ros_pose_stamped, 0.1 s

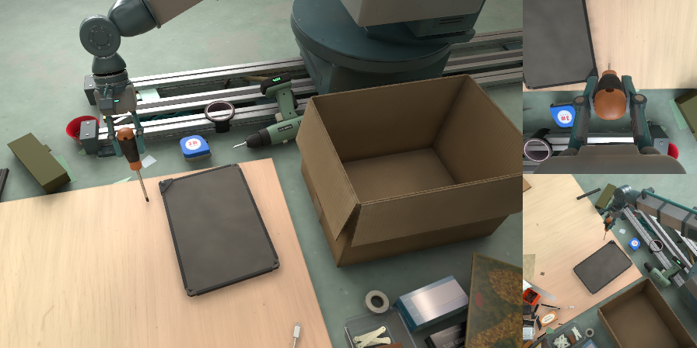R 656 289 166, 0 39 -92, 100 1 0, 31. Base. Camera 513 907 785, -14 -61 -78, -98 22 1
pose: {position: {x: 0.6558, y: 0.2895, z: 0.1660}, orientation: {x: -0.688, y: -0.698, z: -0.140, w: 0.141}}
gripper: {position: 0.0313}
base: {forward: 0.0000, left: 0.0000, turn_left: 0.000}

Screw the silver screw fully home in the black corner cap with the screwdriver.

pose: {position: {x: 0.6560, y: 0.2905, z: 0.1600}, orientation: {x: -0.699, y: -0.708, z: -0.067, w: 0.070}}
gripper: {position: 0.0274}
base: {forward: -0.0002, left: 0.0000, turn_left: 0.000}
